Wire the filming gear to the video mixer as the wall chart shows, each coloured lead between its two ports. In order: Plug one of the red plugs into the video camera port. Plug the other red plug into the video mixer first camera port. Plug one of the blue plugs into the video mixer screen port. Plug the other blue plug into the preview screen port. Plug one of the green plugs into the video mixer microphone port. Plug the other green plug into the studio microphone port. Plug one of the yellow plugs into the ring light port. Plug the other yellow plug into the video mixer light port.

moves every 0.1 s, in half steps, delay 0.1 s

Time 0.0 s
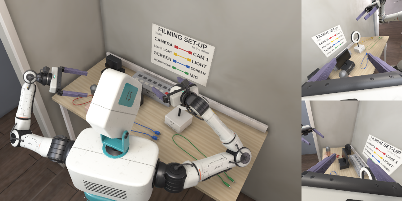C547 R524718481457534583588495548128e602748404 L425740501592534519514519403128e352772438

hold
R500496500 L500496500
R500486500e500486500 L500486500e500486500
R500472500e501472498 L500472500e500472500
R500460500e499462502 L500460500e500460500
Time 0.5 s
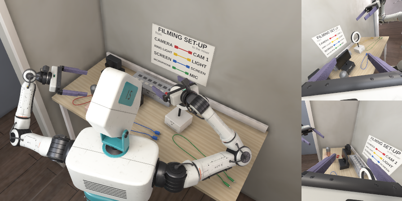C547 R524715481457534583588495548128e602747404 L425737501592534519514519403128e352771438

R500452500e498454506 L500450500e499452502
R500448500e499452504 L500448500e499450502
R500452500e499454502 L500454500e499454502
R500458500e500458500 L500458500e500458500
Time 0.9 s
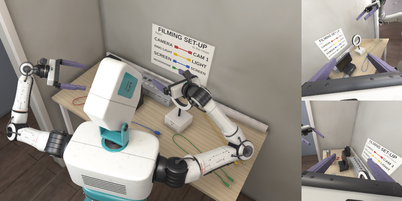C547 R524704481457534583588495548128e601737405 L425726501592534519514519403128e351760439

R500458500e500458500 L500458500e500458500
R500460500e501458498 L500460500e500460500
R500462500e501462498 L500462500e500462500
R500462500e500462500 L500462500e500462500
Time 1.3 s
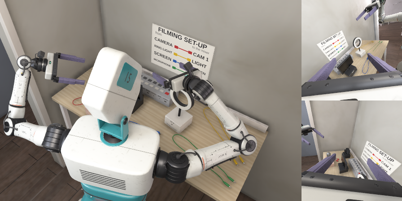C547 R524695481457534583588495548128e601728405 L425717501592534519514519403128e351751439

R500462500e500462500 L500462500e500462500
R500462500e500462500 L500462500e500462500
R500466500e501464498 L500466500e501464498
R500474500e502468492 L500474500e503472495
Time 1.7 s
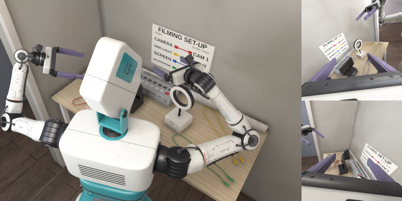C547 R525686481457534583588495548128e601719405 L425708501592534519514519403128e351742439

R500486500e502482492 L500488500e503484497
hold
hold
hold
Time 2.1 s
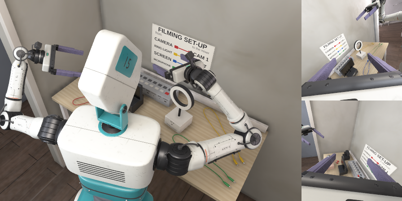C547 R524684481457534583588495548128e602715404 L425706501592534519514519403128e352739438

hold
L506494502498500508500
L514492504495498517500
L521492506495496528500
L525496509493494533500e507440543
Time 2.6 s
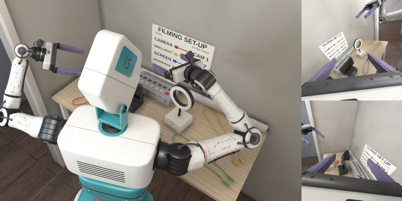C547 R524684481457534583588495548128e602715404 L426705502589540519513518402128e350733440

L524498510494492538500e527450561
L529506514495490542500
L533514517496488548500
L537524516499486551500e550438561
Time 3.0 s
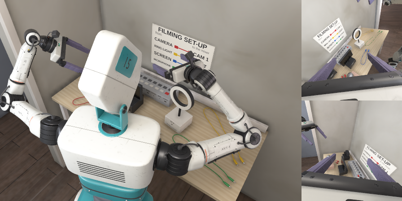C547 R524684481457534583588495548128e602715404 L432706504572566521513517402128e355720452

L537534516503484550500e538428543
L531546514508482550500e534438529
L524556512510486548500e531446523
L512562503510494542500e520458511
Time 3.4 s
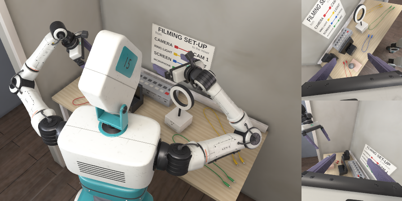C547 R524684481457534583588495548128e602715404 L440713507538588529517524404128e366706463

L498560493508502533500e506476502
L483548485504508524500e493492494
L474534481499512518500e485492488
L475518479496510514500e487490488
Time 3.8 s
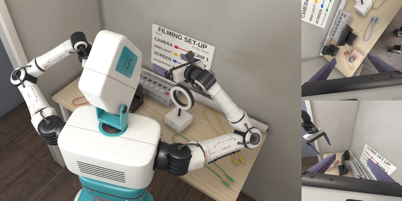C547 R524684481457534583588495548128e602715404 L440726506514593535509534406128e368700465

L480506482495504511500e492486492
L488500491e499492498
Le500498500
hold
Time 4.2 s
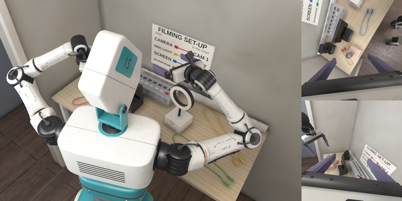C547 R525684481457534583588495548128e602715404 L436728503507594532503532405128e366698463

hold
B500500501
B500500506
B500500515
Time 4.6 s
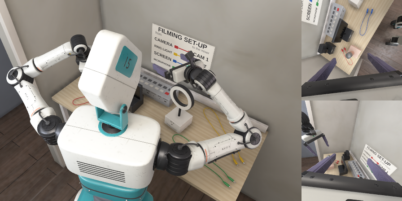C547 R524684481456534583588495548128e602715404 L435728503507594532503532405128e366698463

B500500525
L498500499 B500500535
R498500501 B500500543
L498500499 B500500551
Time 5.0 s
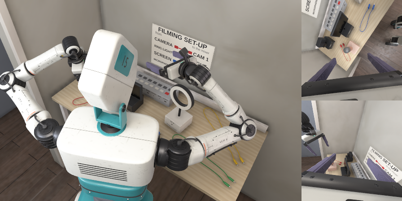C547 R515684486449534579583495556128e599715414 L424728499504594533511532406128e360698455

R498500499 B500500559
L498500499 B500500565
B500500570
B500500573
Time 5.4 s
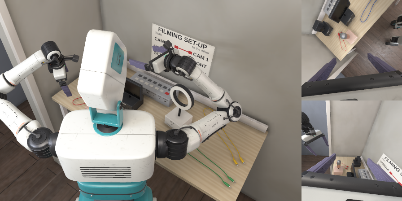C547 R493684493435534568571495570128e590715437 L401728489498594533529532410128e347698434

B500500576
B500500577
R498500499 B500500577
B500500576
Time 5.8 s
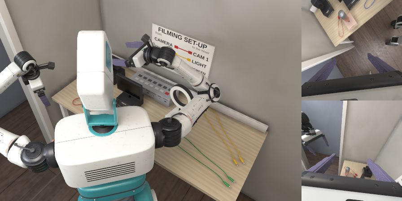C547 R464684495421534551552495585128e573715463 L377728469490594531549532419128e337698403

B500500574
B500500570
B500500564
R502500501 B500500558
